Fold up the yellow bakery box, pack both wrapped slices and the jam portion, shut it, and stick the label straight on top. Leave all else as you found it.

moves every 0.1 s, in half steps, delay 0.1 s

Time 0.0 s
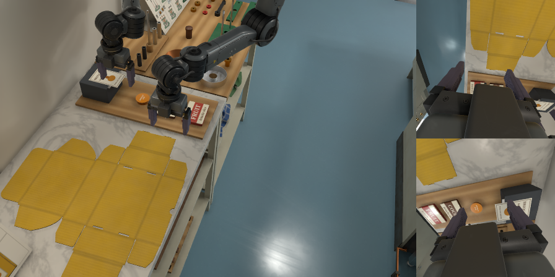C549 R430731516500600500405500531094e432676597 L478726460500600500405500531094e544674522

hold
L499498498
L494494490494502501500
L483488478486504504500
L473480465478506506500
L461472453472508507500
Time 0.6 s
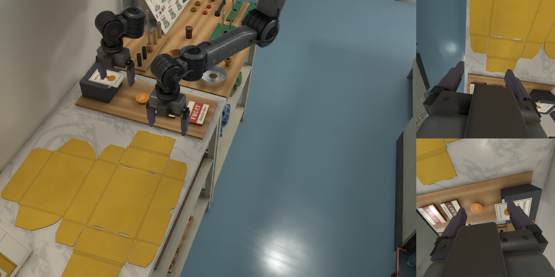C549 R430731517500600500405500531094e432676597 L475724456498600493406501533094e546674518

L452466449467512510500
L445462449461516513500
L441462453458520515500e530480436
L440464461459522517500e535474429
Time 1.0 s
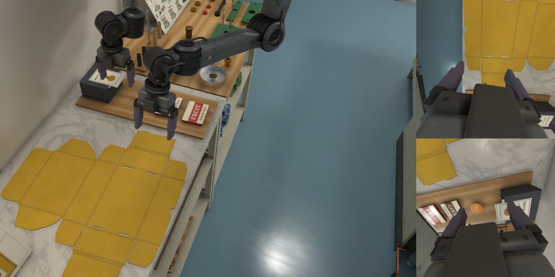C549 R430731516500600500405500531094e432676597 L466717446490595470409503540094e548672510

L446472471464526518500e538470430
L454486485471532517500e540464433
L466500494476534514500e543460434
L485516502482534513500e545456435
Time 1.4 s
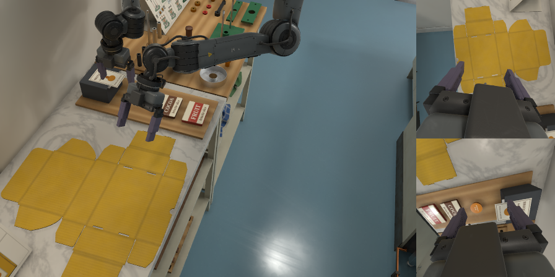C549 R430731516500600500405500531094e432676597 L454711440471581449418506557094e556665494

L507532508492532509500e548452440
L529542511498530504500e547450445
L545550511504526500500e546450452
L561556509510522497500e543452459
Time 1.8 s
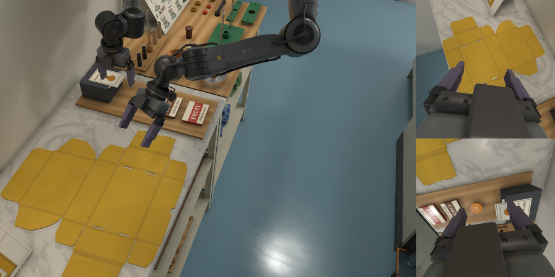C549 R430731516500600500405500531094e432676597 L455717441454574451433507574094e566654481

L570554506510518494500e542454464
L572548505512514493500e537458472
L567540505512508493500e531464478
L558530501510506494500e525472483
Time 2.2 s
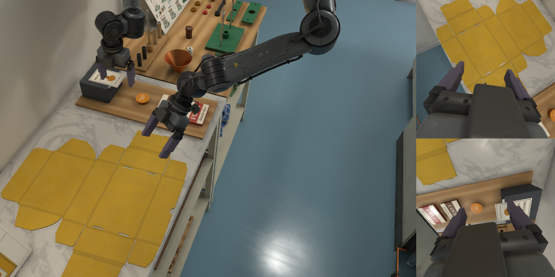C549 R430731516500600500405500531094e432676597 L471730443451580465445503583094e577642472

L544522500509504495500e517480490
L526512501505502497500e509488495
L510504501
L501502502
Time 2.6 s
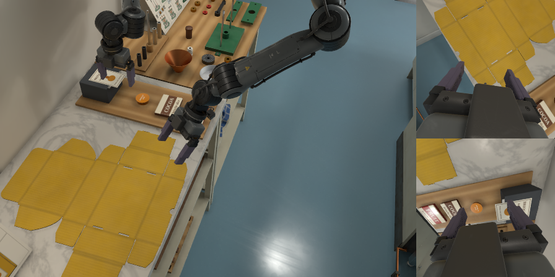C549 R430731516500600500405500531094e432676597 L479734443452583470447500585094e579639471

hold
hold
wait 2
R500500496500504500500
R499502491501506502500
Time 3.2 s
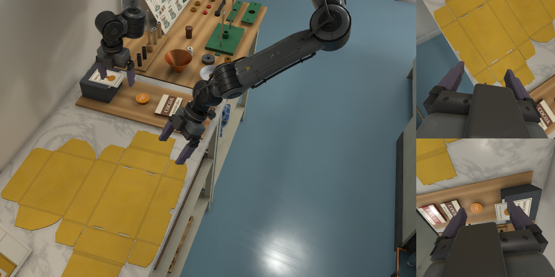C549 R430731516500600500405500531094e432676597 L479734443452583470447500585094e579639471

R499502487502510503500e498502492
R499502482500514504500e499502491
R500504479500516504500e498502485
R498504476501520506500e496502481
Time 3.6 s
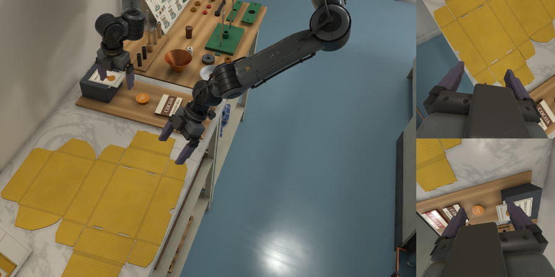C549 R430731514498600501408498538094e431677595 L479734443452583470447500585094e579640471

R497504471501524506500e495502480
R498504469500526507500e496502477
R501504465499528510500e495500475
R500504463499528510500e494500473
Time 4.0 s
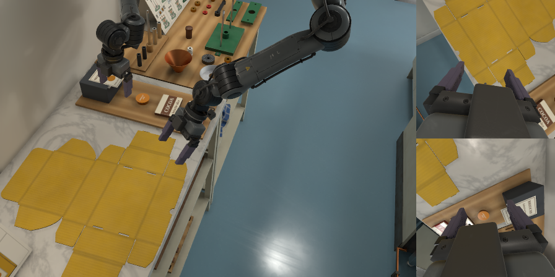C549 R429732508493600502416493554094e430677590 L479734443452583470447500585094e580640471

R499504462497530511500e495500471
R500504461494532510500e495500471
R499504459493534511500e495500471
R499502459493534511500e495500471
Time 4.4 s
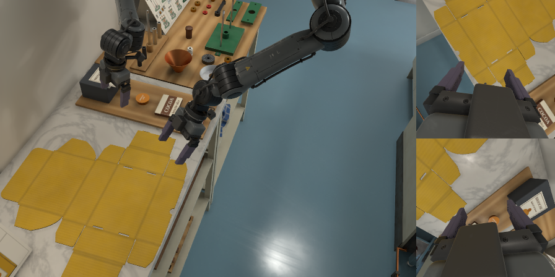C549 R429733498484599503434487574094e428677581 L479734443452583470447500585094e579640471

R500502461493534511500e494498469
R500502461490534510500e494496469
R501502462490532510500e495496471
R501502465490530510500e494496473
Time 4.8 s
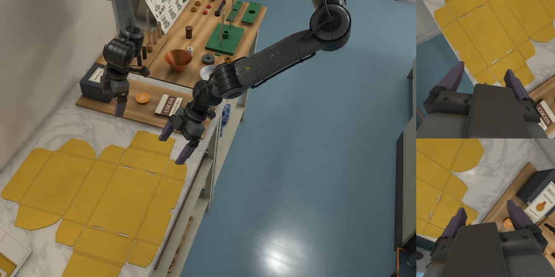C549 R429734490477597502454487588094e427677576 L479734443452583470447500585094e579639471

R500502468489528509500e495496475
R499502470489528509500e496496477
R499500475490526506500
R499500478490522506500
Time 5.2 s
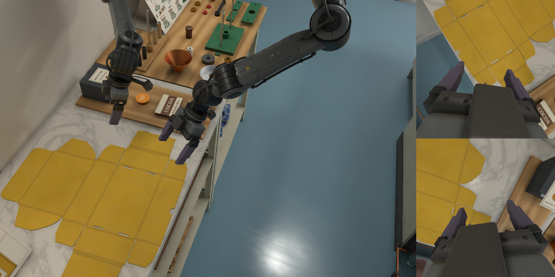C549 R429735483470595501476491597094e425676569 L479734443452583470447500585094e579639471

R500500479490518506500
R499502482491516505500
R499502487495514503500
R501500490497510502500
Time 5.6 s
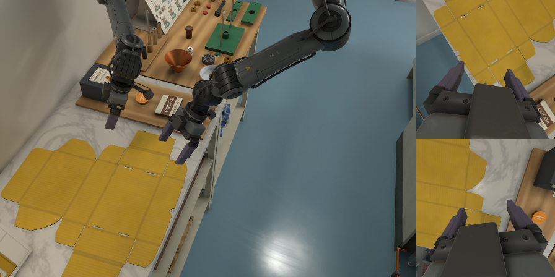C549 R429735478465594499491498600094e424674565 L479734443452583470447500585094e579640471

R501500495497506502500
hold
hold
hold
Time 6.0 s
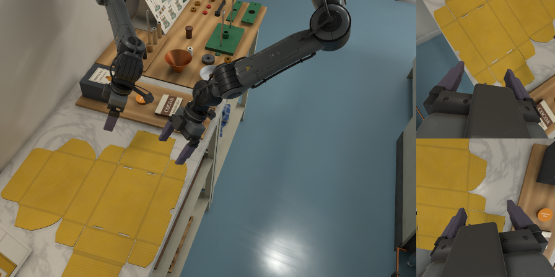C549 R429735477464593499496500600094e424674563 L479734443452583470447500585094e579639471

hold
B502507492
B507520477
B512534462
B516544450
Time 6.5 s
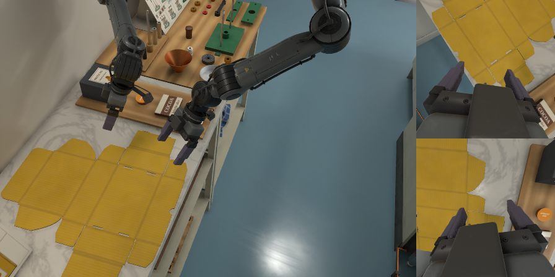C549 R429735478464593500499500600094e427674564 L478734442451583472450500586094e579640466

B518550443
R499500498 B519551442
B517547447
B514539456
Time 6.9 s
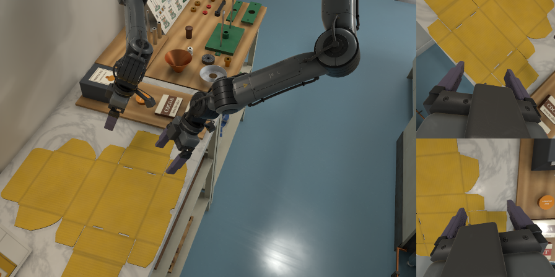C549 R432735477465593506516500599094e444674563 L475734435447583480465500594094e578640442

B509527469
B504512486
hold
hold
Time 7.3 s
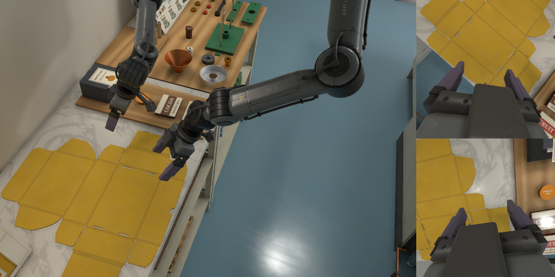C549 R434735477465593509526500597094e454674561 L472734430446583485474500597094e576639428

hold
hold
hold
hold
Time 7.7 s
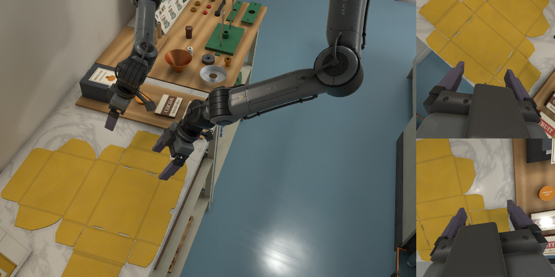C549 R433735477465593509525500597094e454674562 L472734431446583485474500596094e576639428

R499542499500500500460 L500536500500500500462
R499584499500500500460 L499574501
R500596503500500500460 L500586506
R499590501 L500580503e470534532
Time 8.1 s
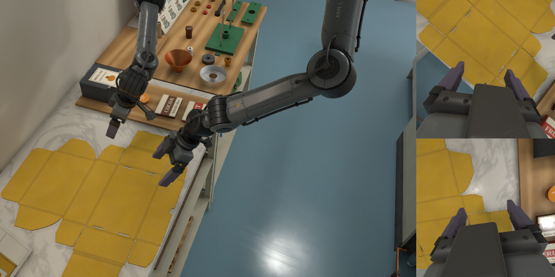C549 R433747477465593510526500597094e457675560 L472745431446583485474500597087e574644431

R499574499499500499460 L499570501
R500558497499500499460 L499558501
R500542497500500500460 L499544501
R500530500500500500460 L500532500
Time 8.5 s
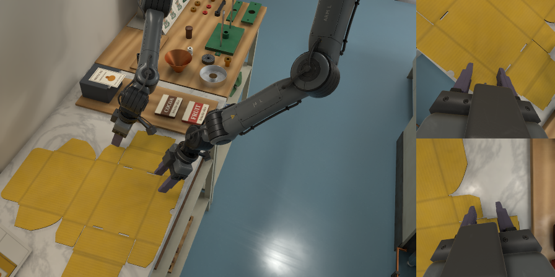C549 R433762477466593510526500597038e462676554 L471759431446583485474500597056e567651438

R499514499499498501469 L501524499
R500504500 L501520501
R500500500500500500500 L500514500
R500500500 L499510499
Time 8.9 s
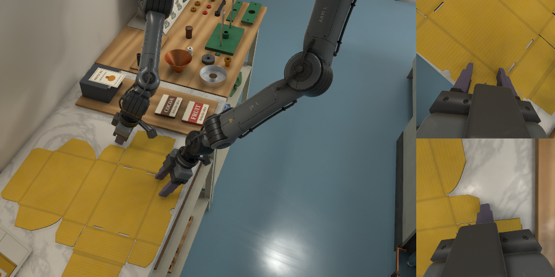C549 R433765477465593509525500597000e463675552 L471764431446583485474500597056e565654442

L500510503
L502512504
L503516506
L504520507
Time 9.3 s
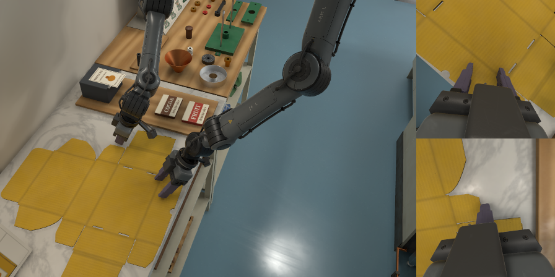C549 R433765477465593509526500597000e463675552 L471765431445582485474500597056e564655444

hold
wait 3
R500500506
R499500507
hold
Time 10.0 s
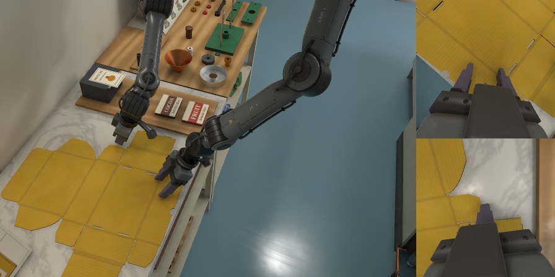C549 R433765477465593509526500597000e463675552 L471765431445582485474500597056e564655444

hold
hold
R500508503
R499514501
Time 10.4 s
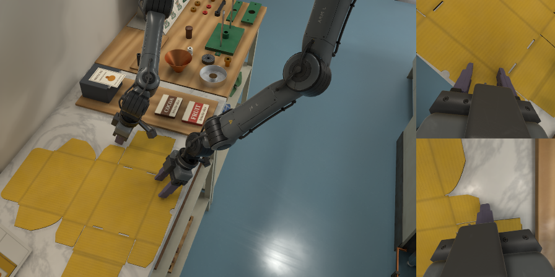C549 R433765477465593509526500597000e463675553 L471765431445582485474500597056e564655444

R498510496
R497502492
R497494492
R497486494497500500500
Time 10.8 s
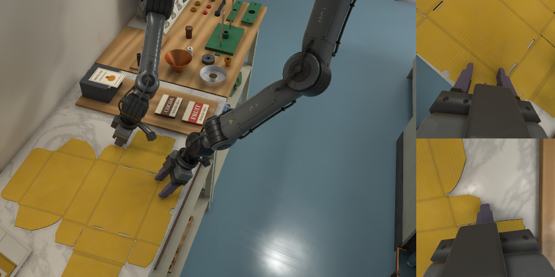C549 R432767476465593510526499597000e464675550 L471765431445582485474500597056e564655444

R498472493490500502500
R498464490483500503500
R495462485478500506500
R494460478473500508500
